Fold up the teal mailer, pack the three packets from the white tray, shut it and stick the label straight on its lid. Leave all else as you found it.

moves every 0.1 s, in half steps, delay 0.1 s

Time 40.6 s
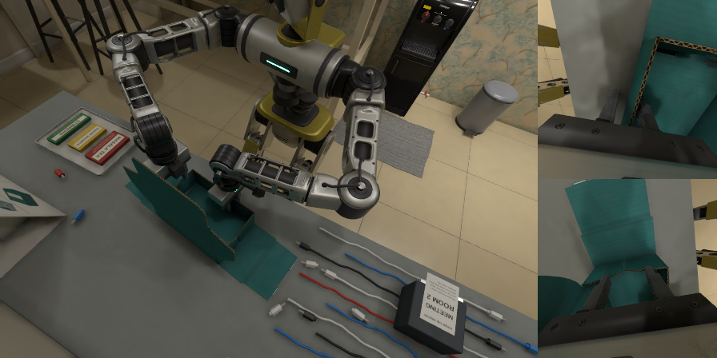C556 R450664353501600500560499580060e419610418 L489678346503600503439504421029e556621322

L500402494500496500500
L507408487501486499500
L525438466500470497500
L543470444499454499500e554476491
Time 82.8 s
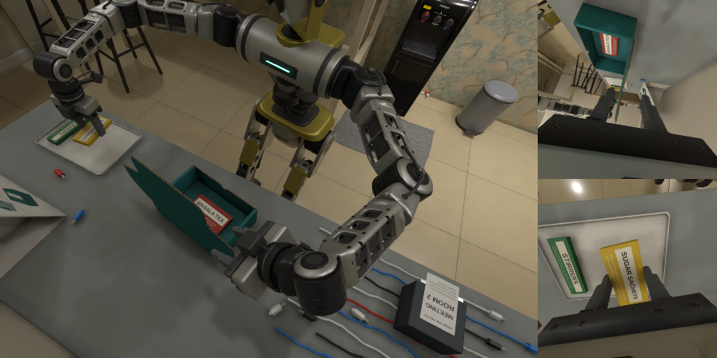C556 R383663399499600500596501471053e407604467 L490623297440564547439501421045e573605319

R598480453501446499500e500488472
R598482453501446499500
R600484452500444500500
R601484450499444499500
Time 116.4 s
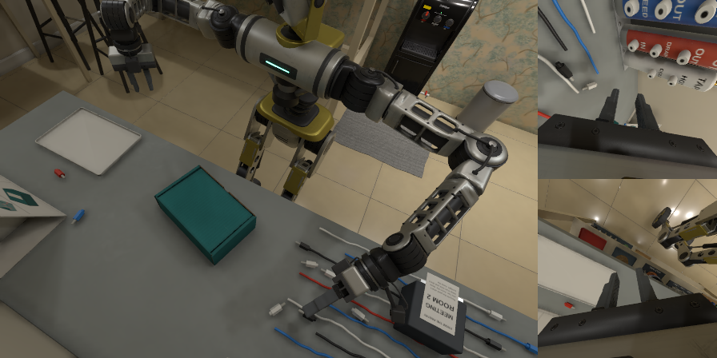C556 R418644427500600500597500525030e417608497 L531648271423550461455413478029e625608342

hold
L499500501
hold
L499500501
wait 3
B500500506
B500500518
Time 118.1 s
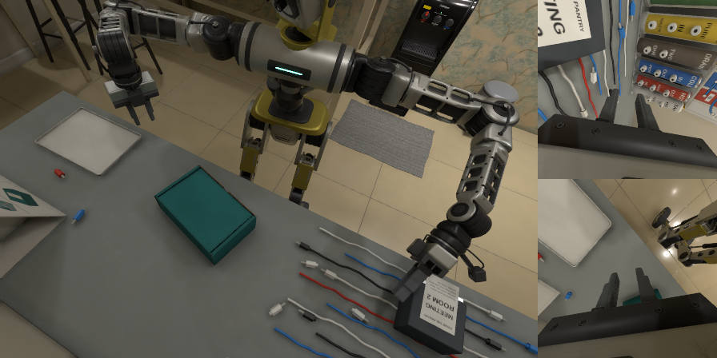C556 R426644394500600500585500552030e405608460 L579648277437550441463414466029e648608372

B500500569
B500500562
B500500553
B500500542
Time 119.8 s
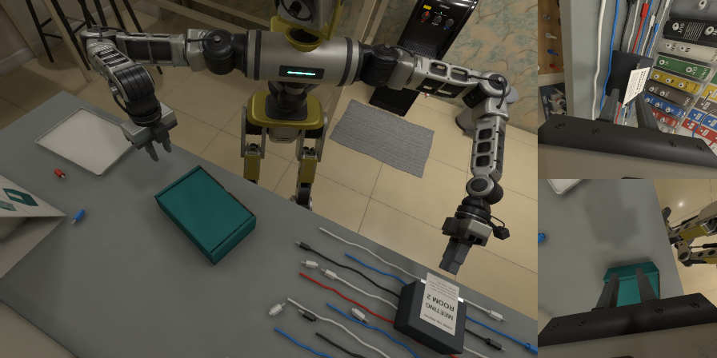C556 R443644364500600500566500575030e403608422 L621660293458550424476413456029e660610401

L485506469
L488502478
L493500487
hold
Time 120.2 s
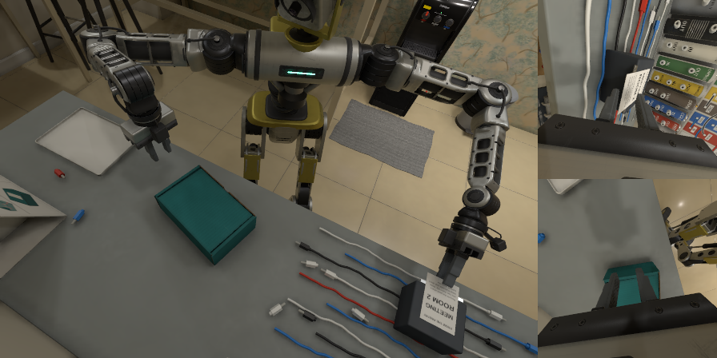C556 R443644364500600500566500575030e403608422 L618662287458550424476413456029e658611395

hold
L501500501500500500470
hold
hold
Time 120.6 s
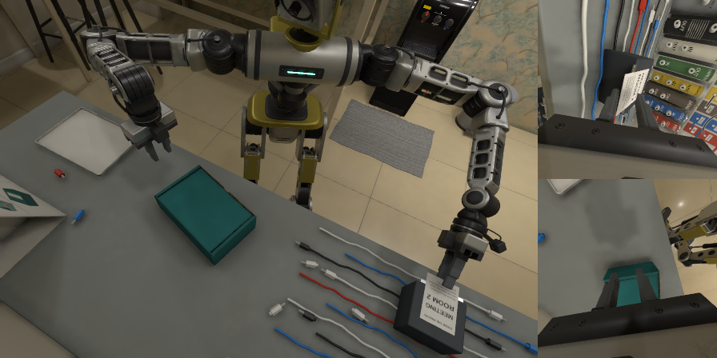C556 R443644364500600500566500575030e403608421 L617662286458550424476414456019e658611394

hold
L499516499
hold
hold
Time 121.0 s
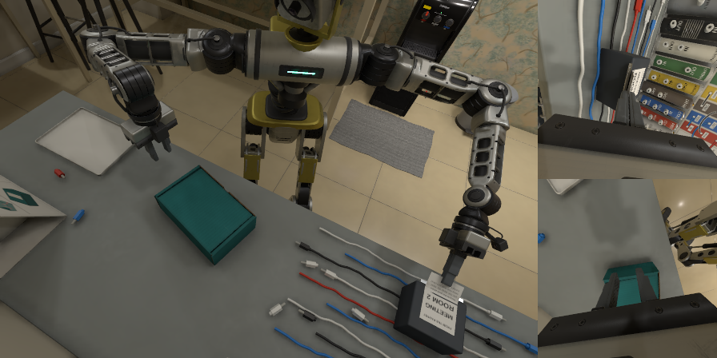C556 R443644364500600500566500575030e403608422 L617660286458548423477412458000e658611395

hold
L501508501
L503498506
L507482513
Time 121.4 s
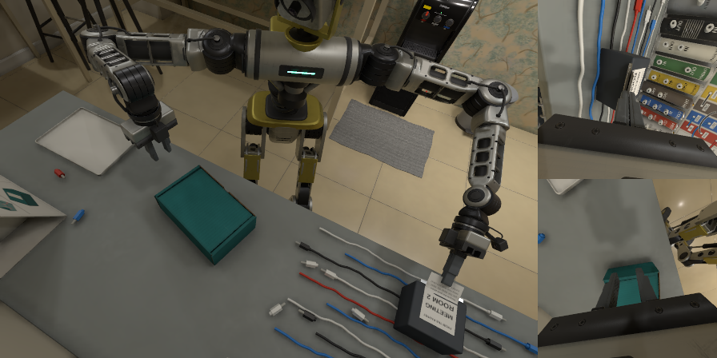C556 R443644364500600500566500575030e403608422 L617660286458549423477413457000e658611395

L510464518
Re499500501 L512444520e509478528
L503434520
L469434529
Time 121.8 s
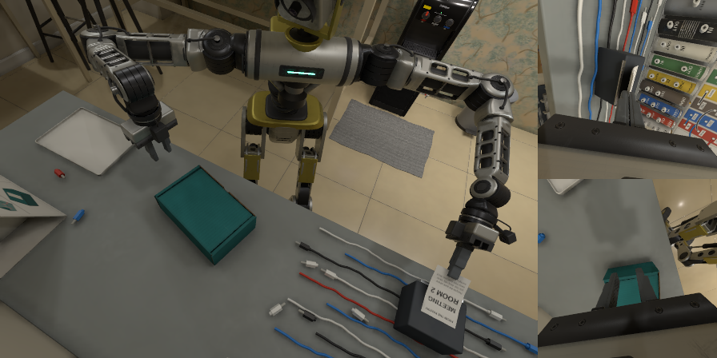C556 R443644364500600500566500575030e403608422 L619653289459550424476413456000e660608399

L433446535499502501500
L406462528497504503500
L394478520497504503500
L390488513496504504500
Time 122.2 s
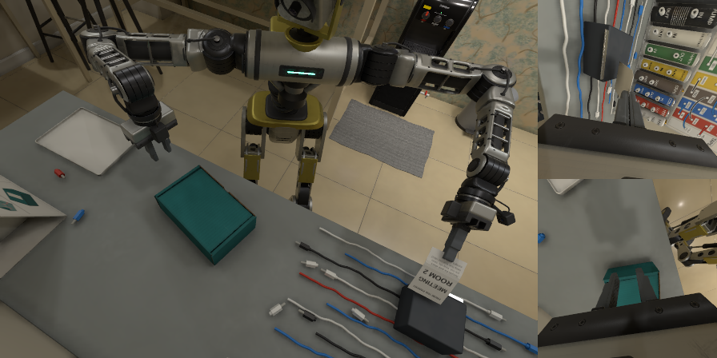C556 R443644364500600500566500575030e403608421 L610641295458549424476413457000e661605403

L388492509494506506500
L388496506496506504500
L388496506496506504500e472502437
L390496507496506504500e468504435
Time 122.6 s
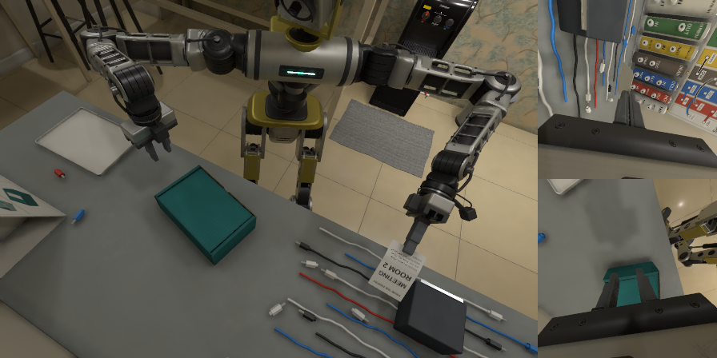C556 R443644364500600500566500575030e403608421 L584639298453545424477411461000e657604393

R500502500500496500500 L390496507494504503500e461510431
R503504491500480500500 L391496506494504503500
R503506483500460500500 L388496506496506504500
R504506479500450500500 L390496504496506504500
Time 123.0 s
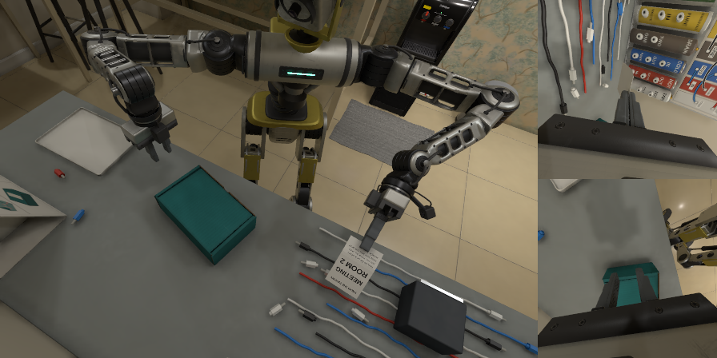C556 R443645364500600500561500579030e403609420 L560638300449542425477409465000e649606378

R505508480500448500500 L390496507496506504500
R505508480500450500500e503504480 L391496509496504504500
R504508479500450500500 L391498511494504503500
R504508479500450500500 L391500520494506503500
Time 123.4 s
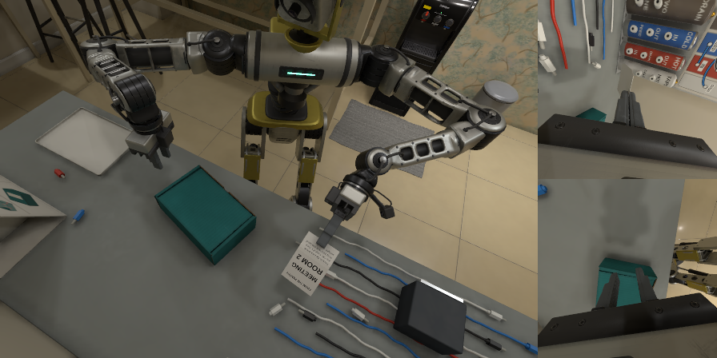C556 R444646359500600500528500596030e404611416 L536637301445538426479407469000e635610364

R505510480500448500500 L393504530494506503500
R504508482500448500500 L400504542496506504500e422520463
R504508482500450500500 L406508554496506504500e423520470
R504506479500450500500 L415512565494506503500
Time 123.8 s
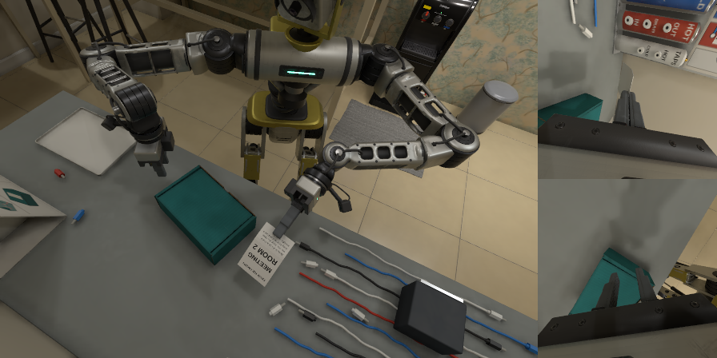C556 R445648355500600501490499599030e405613411 L513638307441534427480406473000e617614354

R504506479500450500500 L420514573494506503500
R505508480499448499500 L422516578496506504500
R505508480497448500500 L423516579496506504500
R505508480499450501500 L426518579494504503500e414528497
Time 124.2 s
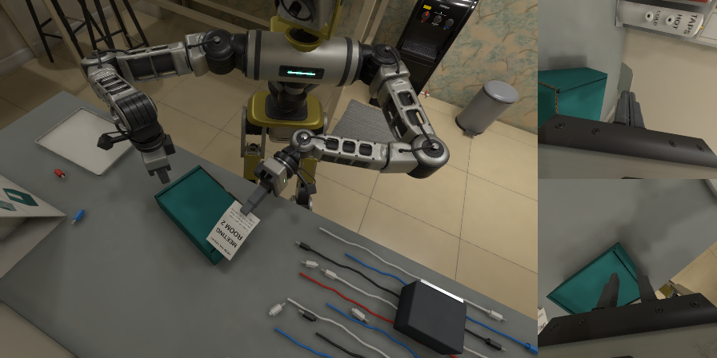C556 R446649351500600501459499591030e406616407 L498640320438530428481405477000e601621350

R504508482500454500500 L428520577494504503500
R503506489500470500500 L432520573497506503500
L440516565497506503500
L460512544
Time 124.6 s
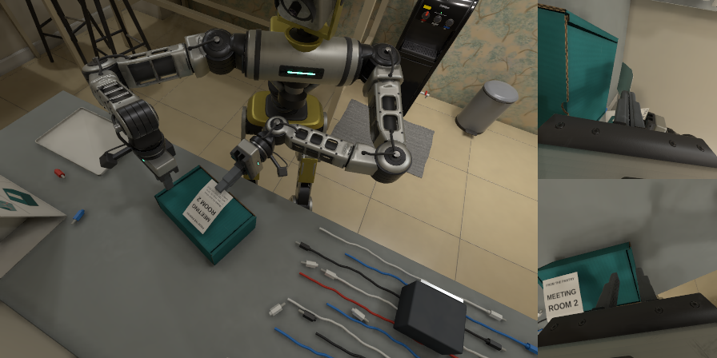C556 R447651347500600500429500570030e407617403 L480645339434526430483403481000e583628351

R500500500500500500500 L476506524499502501500
L492504509
hold
hold
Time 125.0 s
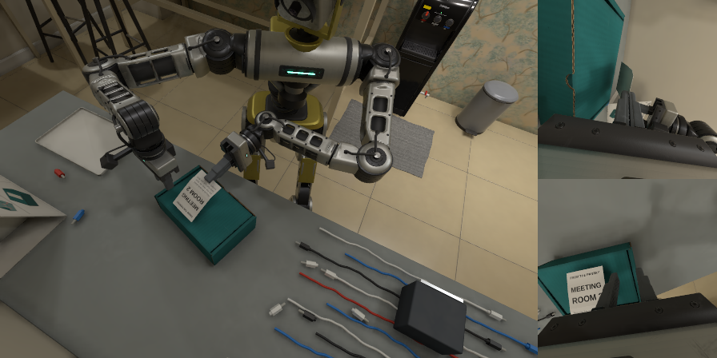C556 R447651347500600500428500569030e407617403 L474646345432524430484403482000e576631352

hold
R518500481 L499518504499500499500
R536500466e520510450 L497536509
R546502458e523500445 L500544508
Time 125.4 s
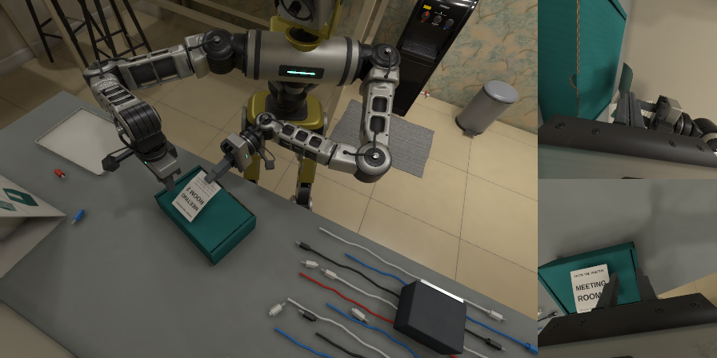C556 R449651344500600500428500569030e408618401 L474649346432524430483403483000e576631353

R545502460e523488447 L504540507
R542510463e523490453 L506534508
R538520464 L506526506
R527536476 L503518503
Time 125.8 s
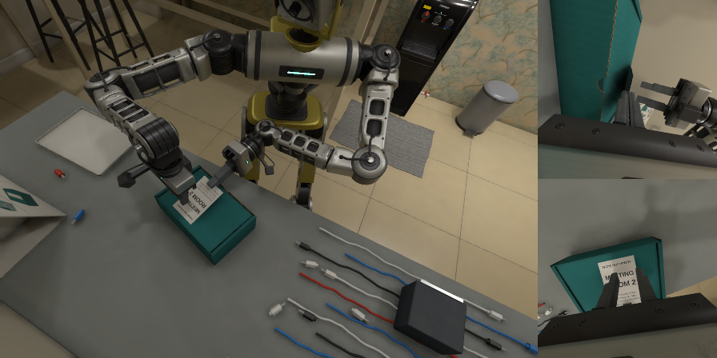C556 R459653336500600500428499570030e413617390 L475657348432524430483403483000e576636354

R515550487 L501514501
R506546494
R501536499
R500520500499500499500
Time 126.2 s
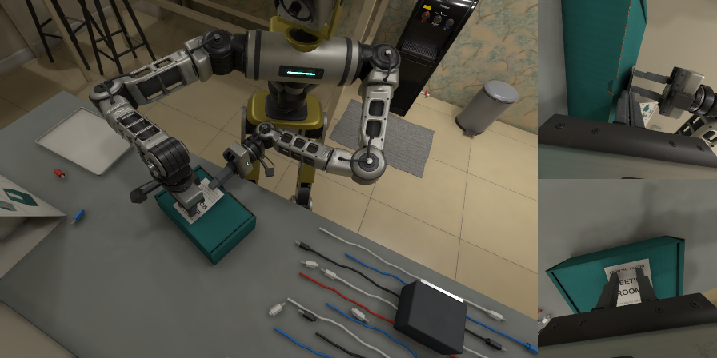C556 R462662333500600500428500570030e416621386 L475659348432524430483403483000e576638355

L501500499500500500512
L501500499
L500498500
hold
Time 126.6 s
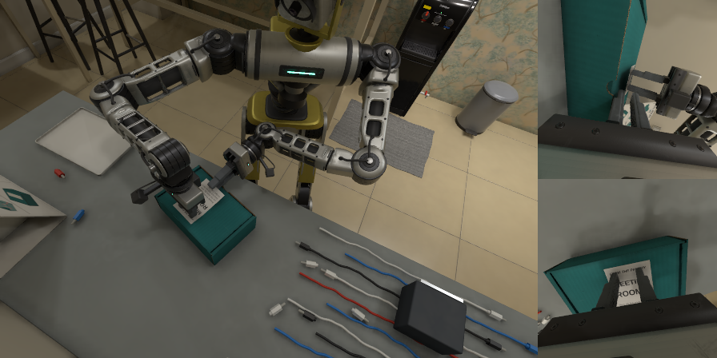C556 R462662333500600499428500570030e415621387 L475659348432524430483403483012e577638355

L500498500
hold
hold
hold
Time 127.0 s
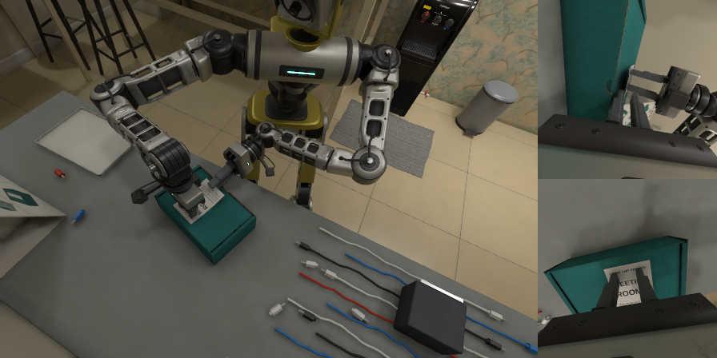C556 R462662333500600499428500570030e415621387 L475659348432524430483403483012e577637355

hold
L513500513e506496497
L527500526
L534500531
L531502525501500499518
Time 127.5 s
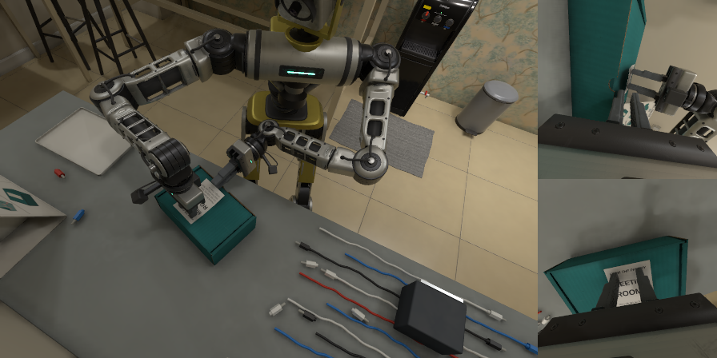C556 R462662333500600499428500570030e415621387 L478658351432524430483403483012e578637354

L520512514
R499506501 L504524504
R499494501 L493522493
R503480506 L489510489
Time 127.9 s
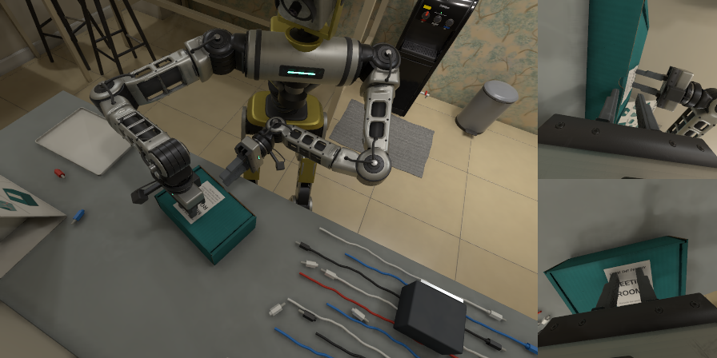C556 R462662333500600499428500570030e415621387 L483661354433525430482403483030e581639355

R523480525 L491502492
R542494543
R532514533
R511524511
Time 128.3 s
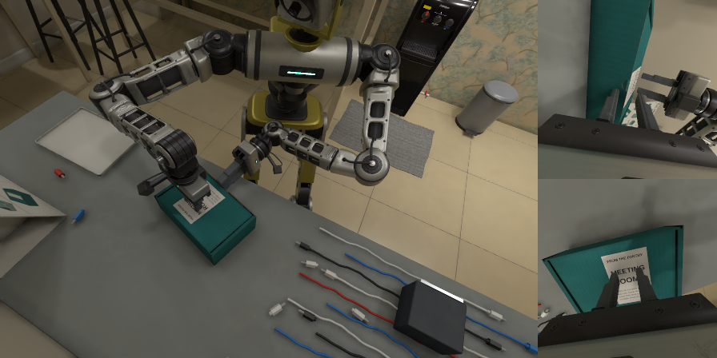C556 R466660338500600500428500570030e415621387 L481662353433525430483403483030e580640355

R500522500
R500512500
R500510500
hold
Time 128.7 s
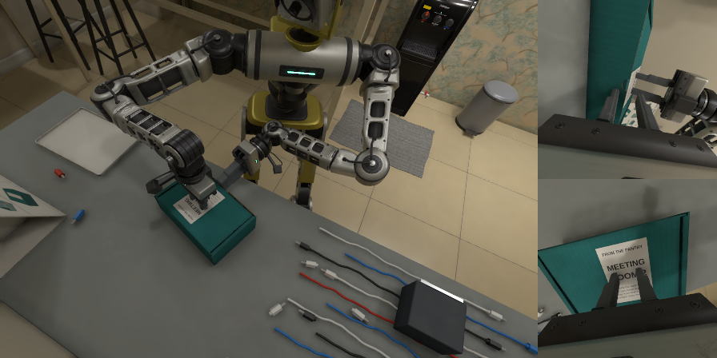C556 R468663339500600499428500570030e415622387 L481662353433525430483403483030e580640355

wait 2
R509510508
R517510520
R527512529
R532512533
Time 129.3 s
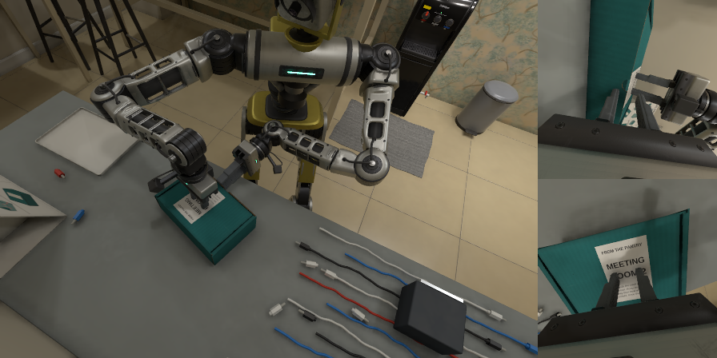C556 R469663340499600499428500570030e416622387 L481662353433525430482403483030e580640355

R534510536
R533510535
R523510525
hold
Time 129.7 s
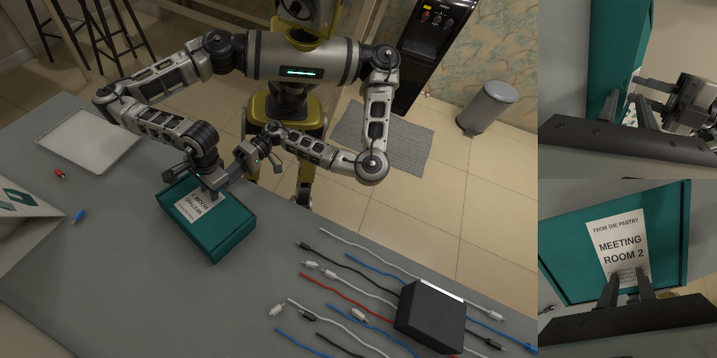C556 R475663347499600499428500570030e416623386 L481662353433525430482403483030e580640355

hold
hold
R497470509 L506494506
R489432517503500497540e489460506 L514484511
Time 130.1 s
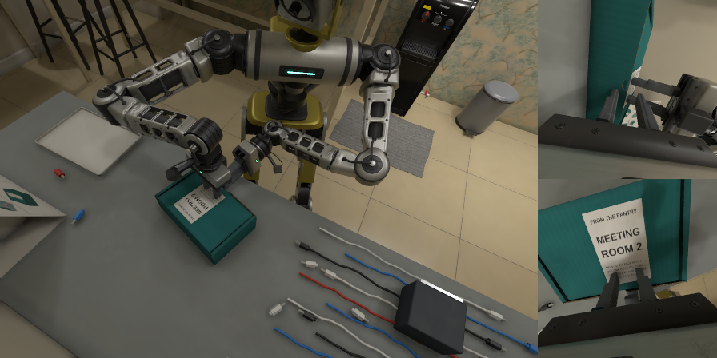C556 R476663348499600500428500569030e416623386 L481662353433525430482403482030e580640355

R469420534e475450529 L520452511503500497500
R453436552e463460556 L523422500507500493500e512450479
R440456565e459468580 L532424475520500483500e532432473
R437466567 L549442453528500474540e555424475
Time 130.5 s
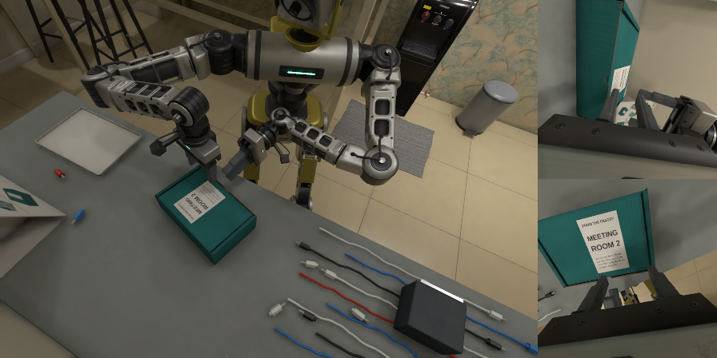C556 R470649355500600500428500570070e412615392 L485653354433528431480404480030e582634353

R437468570 L560458438532500470500
R436468569 L564468431532500467500
R440472565 L565472430533500468500
R447476557 L565474433532500470500
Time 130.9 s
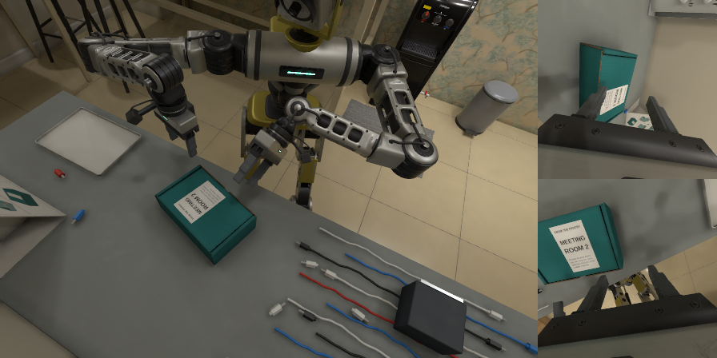C556 R455641371501600499428501570070e404609415 L498641340444559442458419458070e595618349

R464482540 L561476437531500471500
R479490522 L553478445528500474500
R490498507 L536484463520500483500
L521492478511500491500
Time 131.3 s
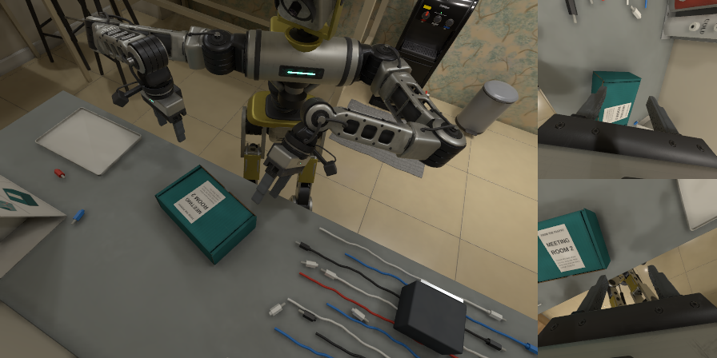C556 R448638379501600500428501570070e403605431 L510636327458579456444439443070e604607349

L510498493
L503500497501500499500
hold
R500500500 L499500501
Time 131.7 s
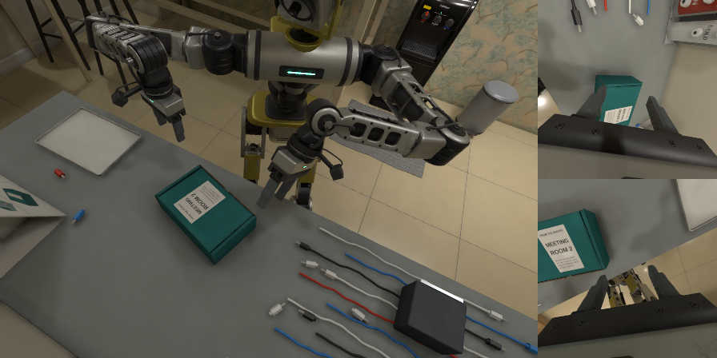C556 R448638379500600500428500570070e403605431 L512635326459582459443443441070e605606350

hold
hold
hold
hold
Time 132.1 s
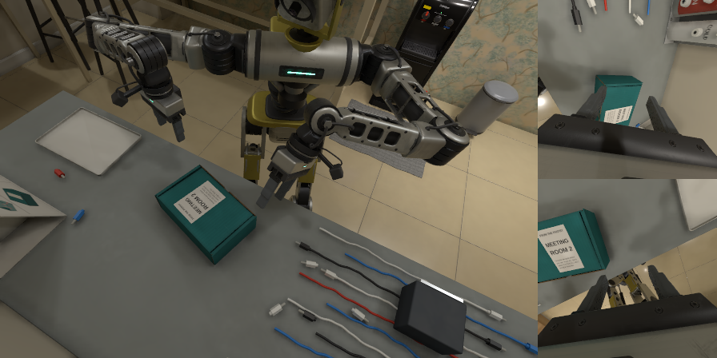C556 R448638379500600500428500570070e403605431 L512635326460582459443443441070e605606350

hold
hold
hold
hold
